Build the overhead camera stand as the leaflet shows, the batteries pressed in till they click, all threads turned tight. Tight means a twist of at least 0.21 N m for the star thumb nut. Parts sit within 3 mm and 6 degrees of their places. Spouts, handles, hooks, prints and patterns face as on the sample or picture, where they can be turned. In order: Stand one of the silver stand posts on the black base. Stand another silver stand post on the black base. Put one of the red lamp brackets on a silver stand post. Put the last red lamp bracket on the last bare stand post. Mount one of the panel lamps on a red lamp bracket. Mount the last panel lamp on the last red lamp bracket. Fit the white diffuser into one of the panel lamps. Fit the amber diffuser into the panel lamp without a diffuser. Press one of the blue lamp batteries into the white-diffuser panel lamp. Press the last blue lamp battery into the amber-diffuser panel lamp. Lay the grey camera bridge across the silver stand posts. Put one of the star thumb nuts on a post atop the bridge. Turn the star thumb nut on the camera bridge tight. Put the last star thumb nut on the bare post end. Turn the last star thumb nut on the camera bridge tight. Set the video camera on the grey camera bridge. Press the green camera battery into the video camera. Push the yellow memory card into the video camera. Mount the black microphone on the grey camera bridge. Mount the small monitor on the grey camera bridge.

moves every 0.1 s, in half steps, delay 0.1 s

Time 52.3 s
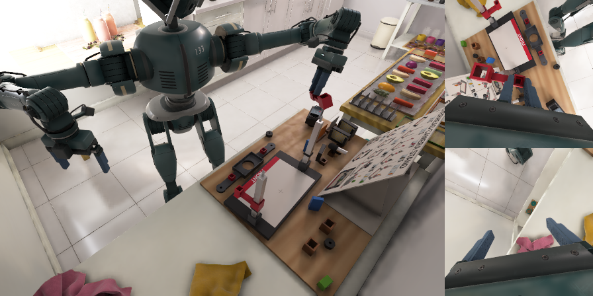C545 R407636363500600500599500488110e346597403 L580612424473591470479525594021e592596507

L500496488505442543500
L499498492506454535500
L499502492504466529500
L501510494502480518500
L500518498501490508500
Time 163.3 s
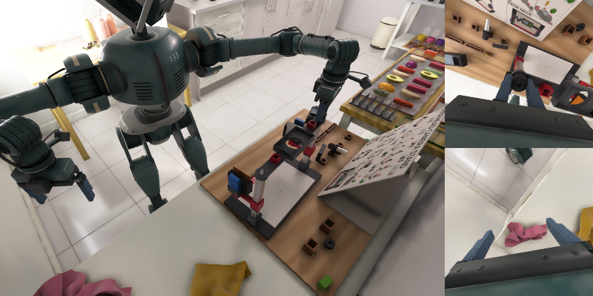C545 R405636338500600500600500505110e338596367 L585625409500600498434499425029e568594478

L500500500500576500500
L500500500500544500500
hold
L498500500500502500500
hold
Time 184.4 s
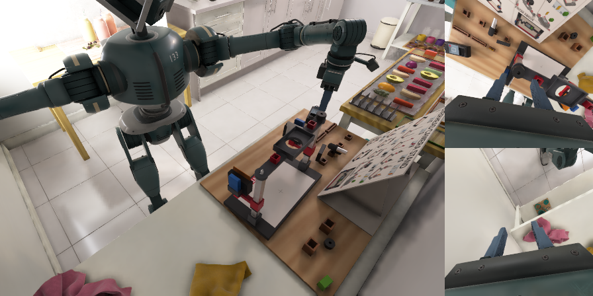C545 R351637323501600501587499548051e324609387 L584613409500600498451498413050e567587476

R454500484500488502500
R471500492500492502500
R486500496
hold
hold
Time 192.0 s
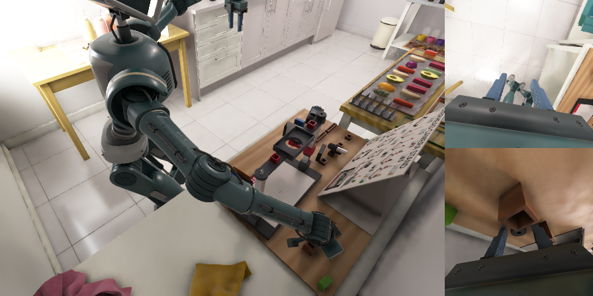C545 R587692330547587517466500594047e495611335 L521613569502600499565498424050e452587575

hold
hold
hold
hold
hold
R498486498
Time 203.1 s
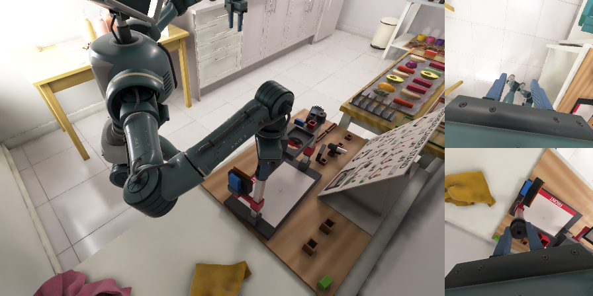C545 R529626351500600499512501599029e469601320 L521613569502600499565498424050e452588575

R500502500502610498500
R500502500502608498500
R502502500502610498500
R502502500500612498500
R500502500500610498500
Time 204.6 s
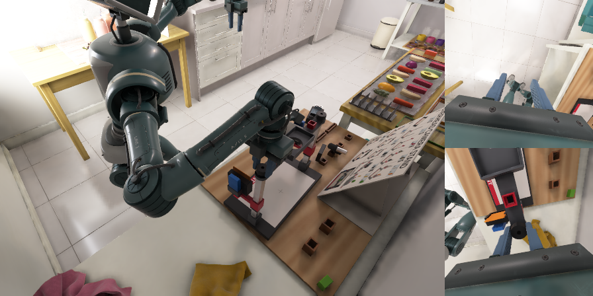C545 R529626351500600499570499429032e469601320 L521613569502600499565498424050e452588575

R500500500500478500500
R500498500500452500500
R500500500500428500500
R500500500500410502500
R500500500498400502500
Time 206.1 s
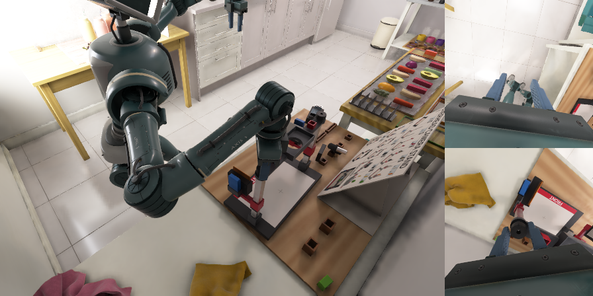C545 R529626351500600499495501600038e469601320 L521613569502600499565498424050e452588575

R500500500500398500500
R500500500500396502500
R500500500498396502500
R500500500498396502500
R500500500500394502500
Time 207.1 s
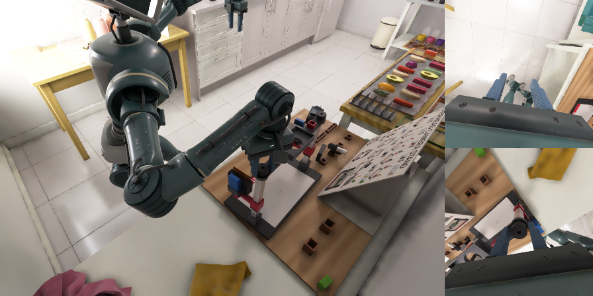C545 R529626351501600499415500448038e469601320 L521613569502600499565498424050e452588575

R500500500500396502500
R500500500500396502500
R500500500500396500500
R500500500500396500500
R500500500498408500500
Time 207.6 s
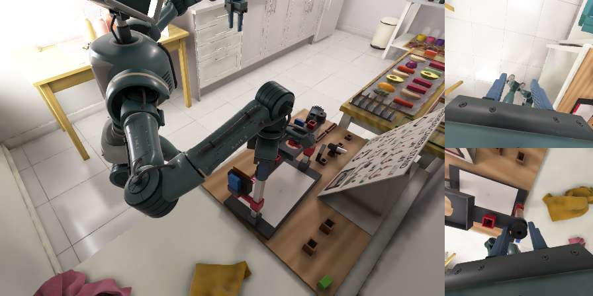C545 R529626351500600499486499401038e469601320 L521613569502600499565498424050e452588575

R500500500498426500500
R500500500500458502500
hold
R500500500500498500500
hold
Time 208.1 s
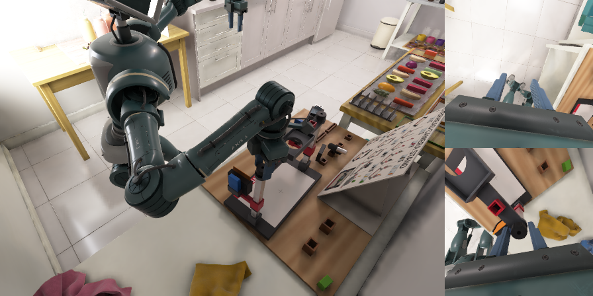C545 R529626351500600499531499405038e469601320 L521613569502600499565498424050e452588575

R500500500500502500486
R500502500500510500500
R500502500500522500500
R500500500500546500500
R500500500500572498500
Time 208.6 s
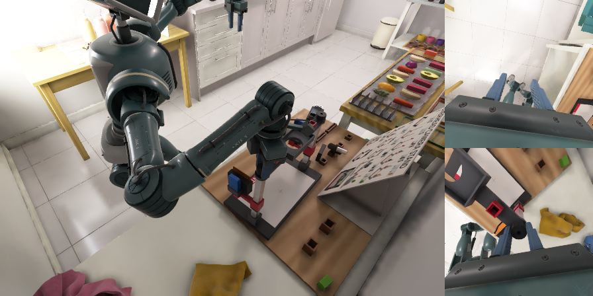C545 R529626351500600499519499402029e469601320 L521613569502600499565498424050e452588575

R500500500500590498500
R500500500502598498500
R500500500502602498500
R500500500500606500500
R500500500500606500500
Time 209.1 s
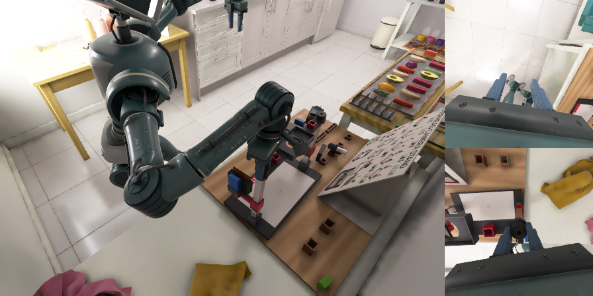C545 R529626351500600499428499430029e469601320 L521613569502600499565498424050e452588575

R500500500500604498500
R500500500500604498500
R500500500502604498500
R500500500502604498500
R500500502500604500500
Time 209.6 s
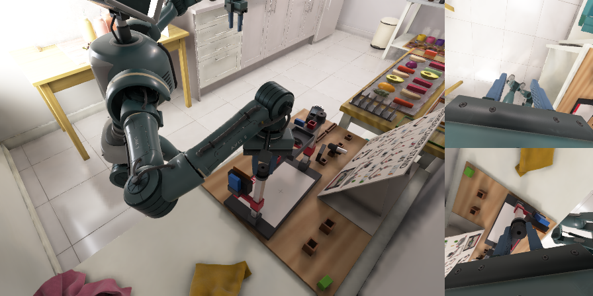C545 R529626351501600499401501512029e469601320 L521613569502600499565498424050e452588575

R500500502500604500500
R500500500502606498500
R500500500502606498500
R500500500502606498500
R500500500500604498500
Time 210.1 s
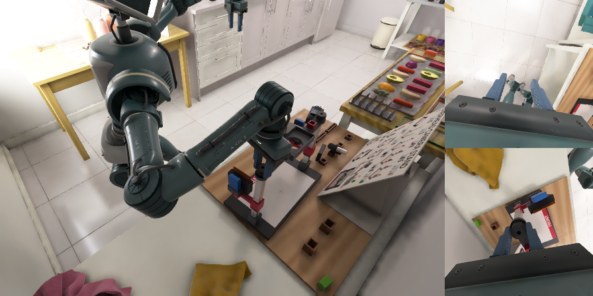C545 R529626351500600499455501589029e469601320 L521613569502600499565498424050e452588575

R500500500500604500500
R502500500502606498500
R500500500502604498500
R500500500500604498500
R500500500500606498500
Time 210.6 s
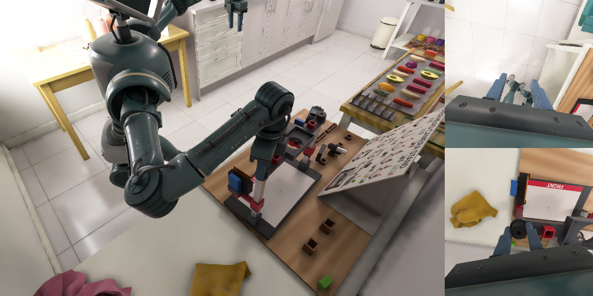C545 R529626351500600498558501581029e469602320 L521613569502600499565498424050e452588575

R500500500502606498500
R500500500502606498500
R500500500500604498500
R500500500500604498500
R500500500502602498500
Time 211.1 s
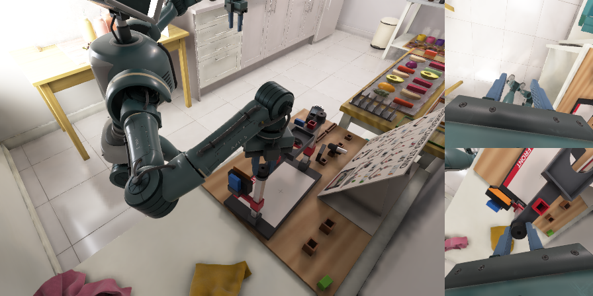C545 R529626351500600498600500505029e469602320 L521613569502600499565498424050e452588575

R500500500502602498500
R500500500500592498500
R500500500500576500500
R500500500500542500500
R500500500500514500500
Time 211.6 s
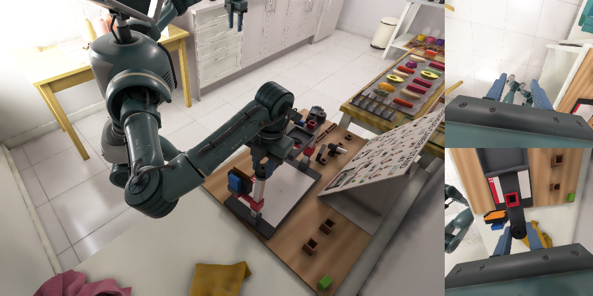C545 R529626351500600499573499431029e469602320 L521613569502600499565498424050e452588575

hold
hold
R500500500500492500510
R500500500500478500509
R500500500500452500500
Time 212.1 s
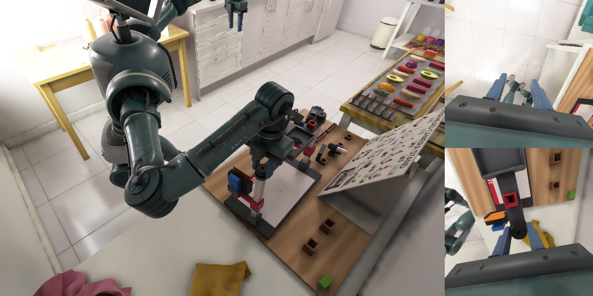C545 R529626351500600499574499433036e469602320 L521613569502600499565498424050e452588575

R500500500500428502500
R500500500498410502500
R500500500498402500500
R500500500500396502500
R500500500500396502500
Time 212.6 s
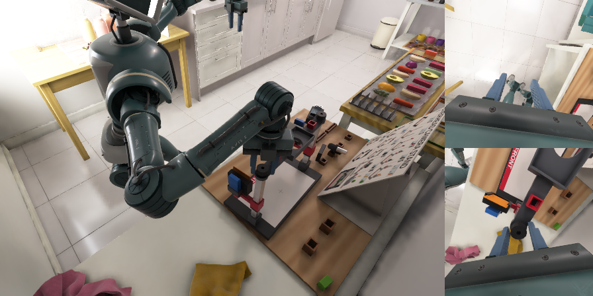C545 R529626351500600498599500512038e469602320 L521613569502600499565498424050e452588575

R500500500500394502500
R500500500500396502500
R500500500500396500500
R500500500498396500500
R500500500498396502500
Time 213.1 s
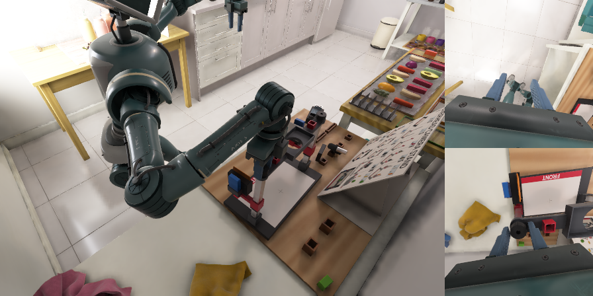C545 R529626351501600499543501590038e469602320 L521613569502600499565498424050e452588575

R500500500500398502500
R500500500500396502500
R500500500498394500500
R500500500498396500500
R500500500500396502500
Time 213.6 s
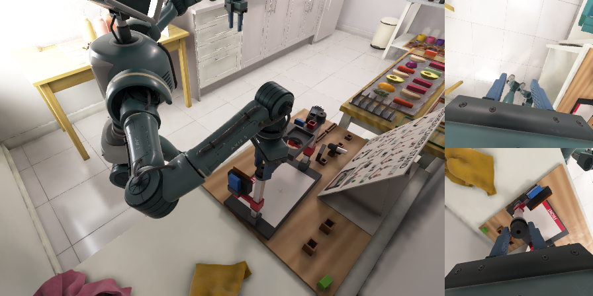C545 R529626351501600498458502591038e469602320 L521613569502600499565498424050e452588575

R500500500500396502500
R500502500498396502500
R500500500498394500500
R500500500500396500500
R500500500500396502500
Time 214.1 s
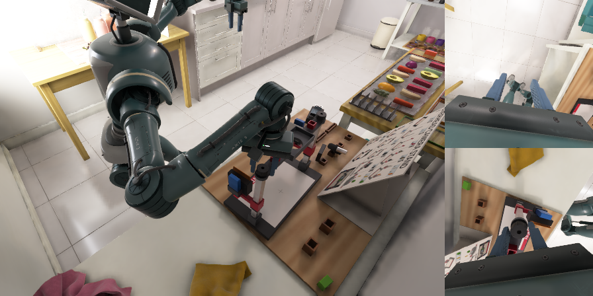C545 R529626351501600499401501515038e469602320 L521613569502600499565498424050e452588575

R500500500498394502500
R500500500498396502500
R500500500500396502500
R500500500500394500500
R500500500500394500500
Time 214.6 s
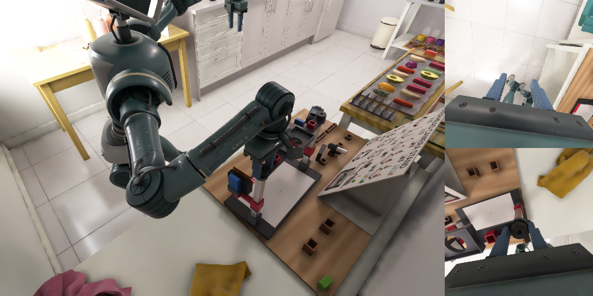C545 R530626351500600499433499425038e469602320 L521613569502600499565498424050e452588575

R500500500498398502500
R500500500498398502500
R500500500500408500500
R500500500500426500500
R500500500500456500500
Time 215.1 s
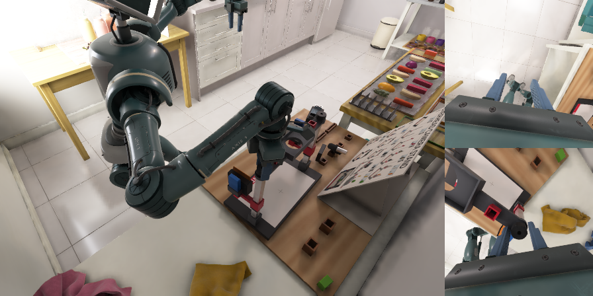C545 R529626351501600499518499402038e469602320 L521613569502600499565498424050e452588575

R500500500
hold
hold
R500500500500510500486
R500500500500522500500
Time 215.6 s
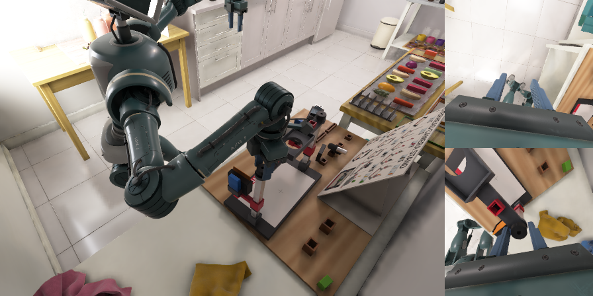C545 R529626351501600499530499405038e469602320 L521613569502600499565498424050e452588575

R500500500500546500500
R500500500500572500500
R500500500500592500500
R500500500500600500500
R500500500500604498500
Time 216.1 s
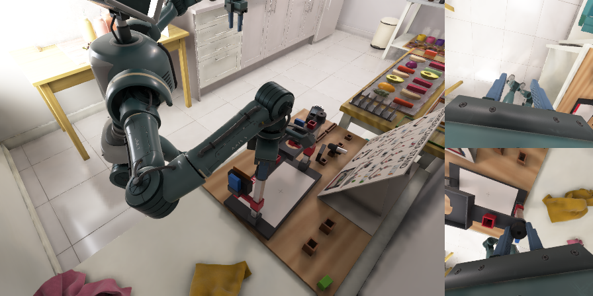C545 R530626351501600499470499405029e469602320 L521613569502600499565498424050e452588575

R500500500502604498500
R500500500502604500500
R500500500502606500500
R500500502500604498500
R500500502500606498500
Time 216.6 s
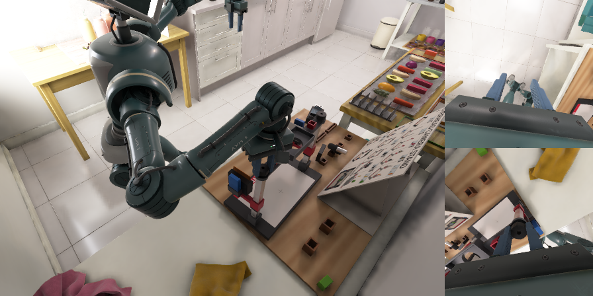C545 R529626351501600498402500483029e469602320 L521613569502600499565498424050e452588575

R500500500502604498500
R500500500502604498500
R500500500502606498500
R500500500502606498500
R500500500502604498500
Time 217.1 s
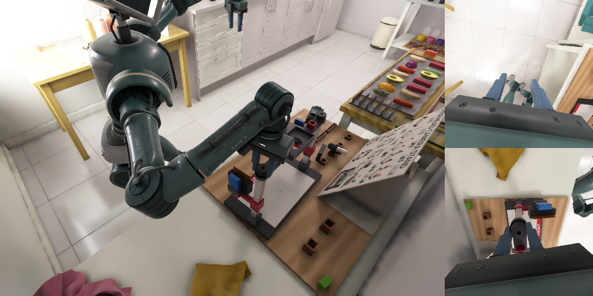C545 R529626351501600498425501566029e469602320 L521613569502600499565498424050e452588575

R500500500502604498500
R500500500502604498500
R500500500502606498500
R502500500502606498500
R502500500502606500500
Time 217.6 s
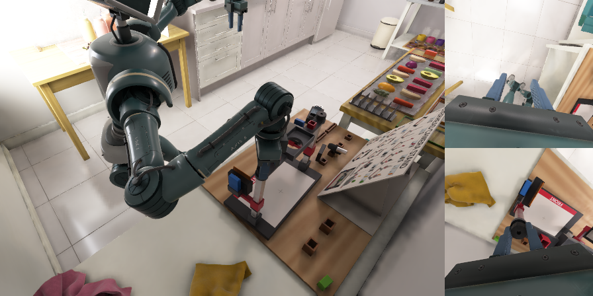C545 R529626351501600498513501599029e469602320 L521613569502600499565498424050e452588575

R500500500502606498500
R500500500500604498500
R500500500500604498500
R500500500500604498500
R500500500500606498500
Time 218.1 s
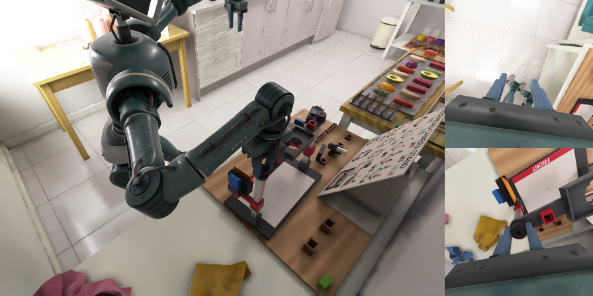C545 R529626351500600498590500543029e469602320 L521613569502600499565498424050e452588575

R500500500500604498500
R500500500500604498500
R500500500500602498500
R500500500500592498500
R500500500500574498500
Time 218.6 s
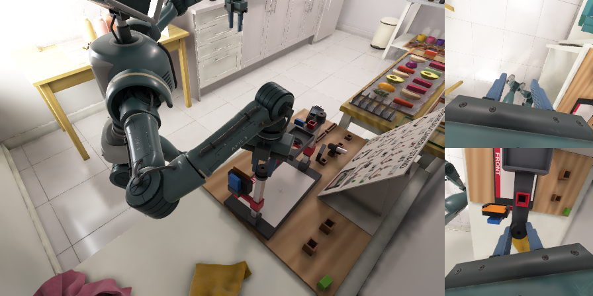C545 R529626351500600498587499450029e469603320 L521613569502600499565498424050e452588575

R500500500500542500500
R500500500500514500500
hold
hold
R500500500500492500510
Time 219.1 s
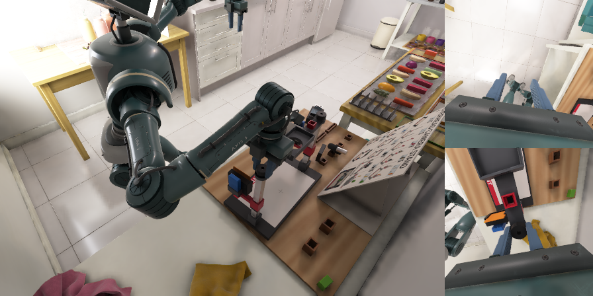C545 R529626351500600498570499429029e469603320 L521613569502600499565498424050e452588575

R500500500500478500509
R500500500500452500500
R500500500500428500500
R500500500500410502500
R500500500498400502500
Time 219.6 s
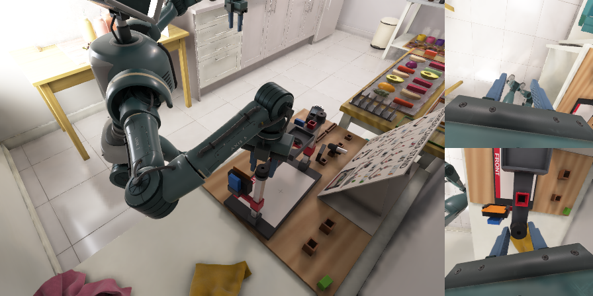C545 R529626351500600499597499474038e469603320 L521613569502600499565498424050e452588575

R500500500498396502500
R500500500500394502500
R500500500500394502500
R500500500500396500500
R500500500500396500500
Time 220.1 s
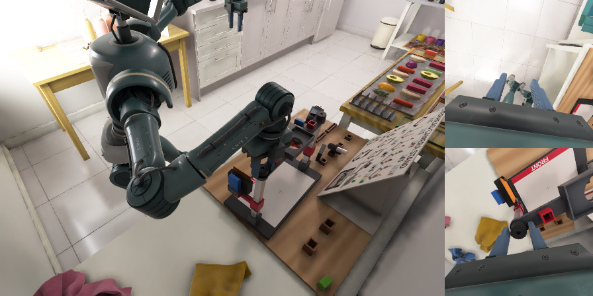C545 R529626351500600499581501558038e469603320 L521613569502600499565498424050e452588575

R500500500498394502500
R500500500498396502500
R500500500500394502500
R500500500500394502500
R500500500500396502500
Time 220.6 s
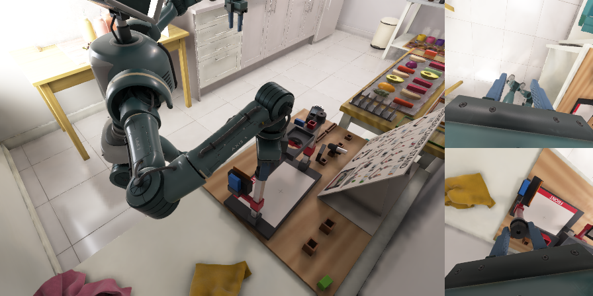C545 R529626351500600499496501600038e469603320 L521613569502600499565498424050e452588575

R500500500498398500500
R500500500498394500500
R500500500500396502500
R500502500500394502500
R500500500500394502500
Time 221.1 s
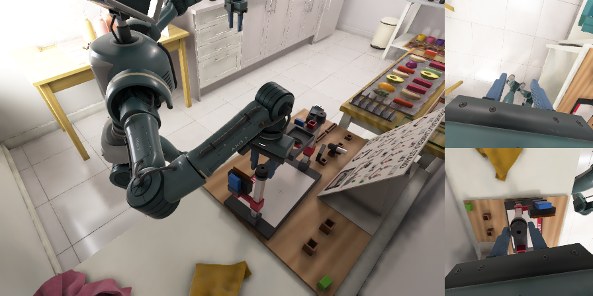C545 R530626351500600499414501552038e469603320 L521613569502600499565498424050e452588575

R500498500498396500500
R500500500498396500500
R500500498498394502500
R500500500500394502500
R500500500500398502500
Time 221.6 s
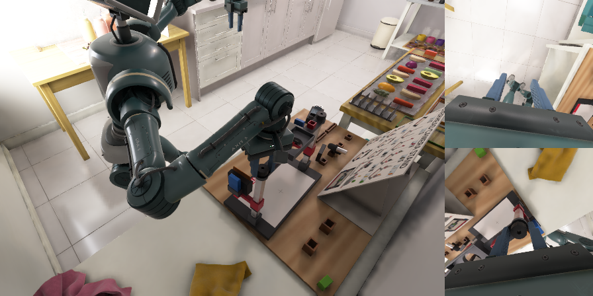C545 R530626351500600498410499456038e470603320 L521613569502600499565498424050e452588575

R500500500500398500500e494492497
R500500500500396500500
R500500500498396502500
R500502500498396502500
R500500500500406500500
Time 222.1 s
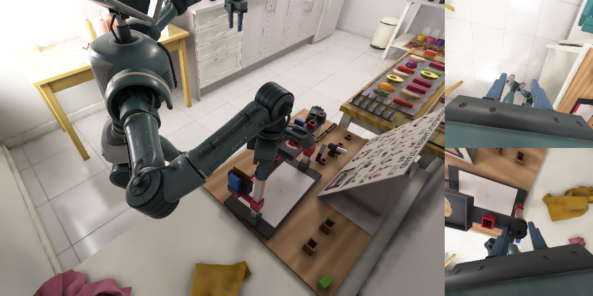C545 R529626351500600498486498401038e469603320 L521613569502600499565498424050e452587575

R500498500500426500500
R500500500500458500500
R500500500500484500500
hold
R500500500
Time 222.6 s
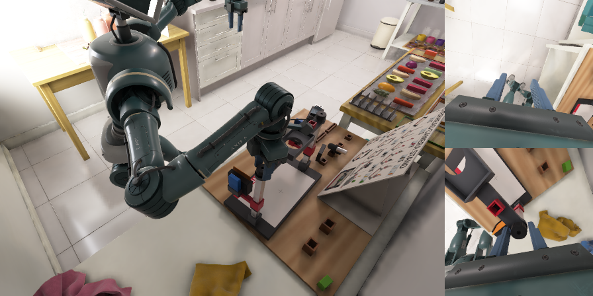C545 R529626351501600499532498405038e469602320 L521613569502600499565498424050e452587575

R500500500500504500480
R500500500500510500500
R500500500500520500500
R500500500500546500500
R500500500500572500500
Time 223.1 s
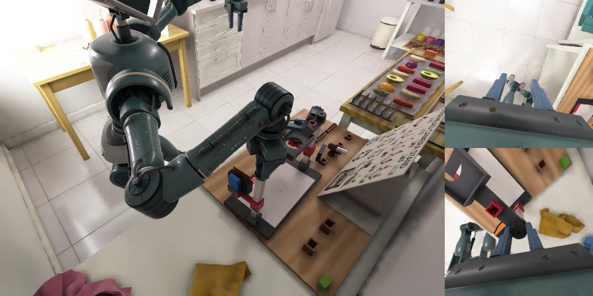C545 R529626351501600498519498402029e469602320 L521613569502600499565498424050e452587575

R500500500502588500500
R500500500502598498500
R500500500500602498500
R500500500500604498500
R500500500502602498500
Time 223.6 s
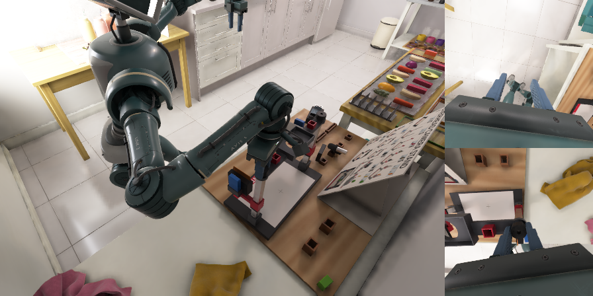C545 R529626351501600498437499423029e469602320 L521613569502600499565498424050e452587575

R500500500502602498500
R500500500500602500500
R502500500500602500500
R500500500502602498500
R500500500500604498500
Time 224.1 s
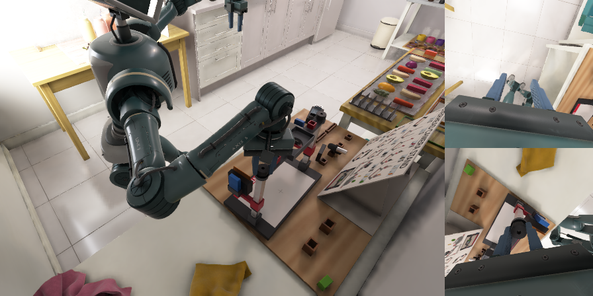C545 R530626351500600498400500508029e469603320 L521613569502600499565498424050e452587575

R500500500500602498500
R500500500500604498500
R500500500502604498500
R500500500502602498500
R500500500500602498500
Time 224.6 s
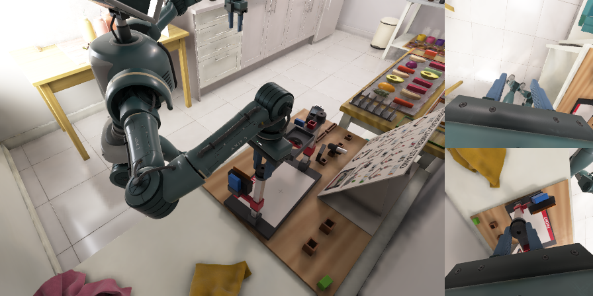C545 R529626351500600499459501591029e469602320 L521613569502600499565498424050e452587575

R500500500500604498500
R500500500500602498500
R500500500500600500500
R500500500500590500500
R502500500500578498500
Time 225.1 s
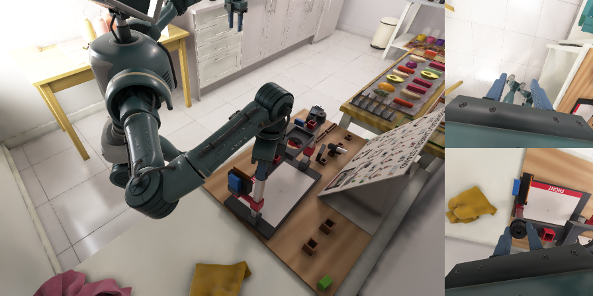C545 R529626351500600498548501588029e469603320 L521613569502600499565498424050e452587575

R500500500500546498500
hold
hold
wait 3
R500500500500504500522
hold
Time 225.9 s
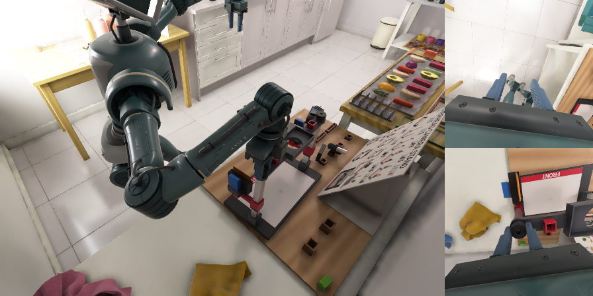C545 R529626351501600498563501578028e469602320 L521613569502600499565498424050e452587575

hold
hold
hold
hold
hold
hold
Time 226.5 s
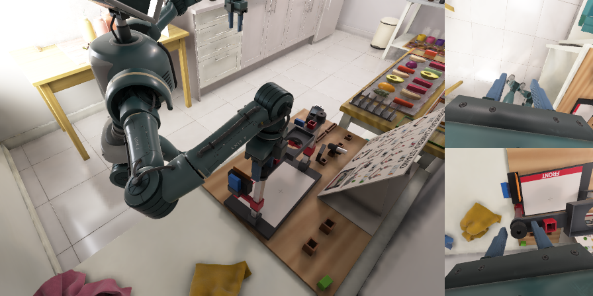C545 R529626351501600498564501577050e469602320 L521613569502600499565498424050e452587575

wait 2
Re500496500
hold
Re498496500
Re498496500
hold
Re502504502
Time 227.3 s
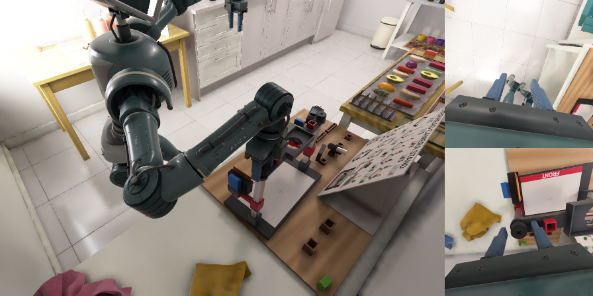C545 R529626351501600498564501577050e468601320 L521613569502600499565498424050e452587575

Re502504502
Re502502502
Re500500502
Re500500502
Re500500502
Re500500502
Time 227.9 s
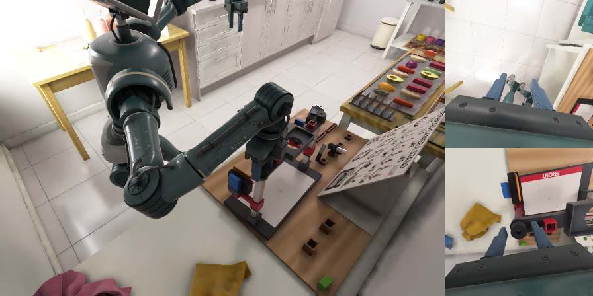C545 R529626351501600498564501577050e468602320 L521613569502600499565498424050e452587575

Re502496502
Re502496500
Re500496500
Re500498500
R500500500e502500502
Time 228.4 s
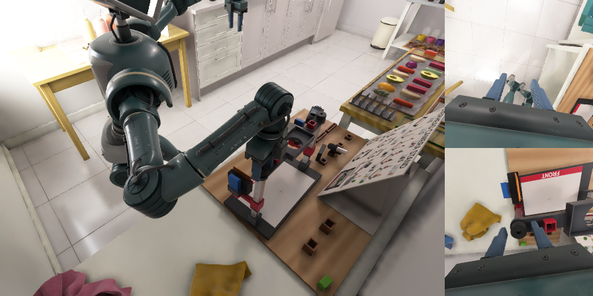C545 R529626351501600498564501577050e468601320 L521613569502600499565498424050e452587575

Re502500500
Re502500502
Re502500502
Re502500502
R500498500500500500507e502498502
R500488500e508500503
R500476500e500474500 Le502498500
R500468500e502472502
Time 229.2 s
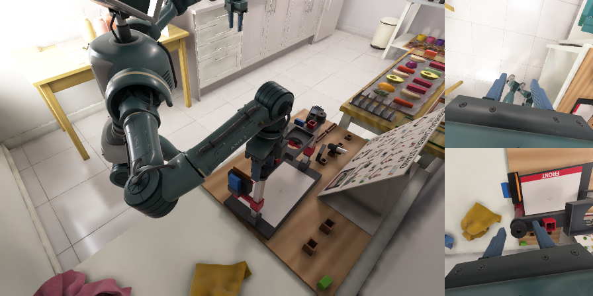C545 R530625351501600498564501577057e469601320 L521613569502600499565498424050e452587575

R498458500e504468502
R498448498
R499442490498502500500e498446504 Le500500498
R505444476494506497500e494446503
R517448450491510495500
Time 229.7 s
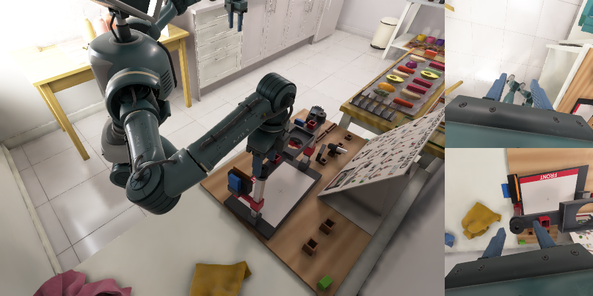C545 R530622352500600499563501577057e471599320 L521613569502600499565498424050e452587575

R534462412483516490500
R550484375476522483500
R566510349473526478500
R570530348471526478500
R562544381476518483500
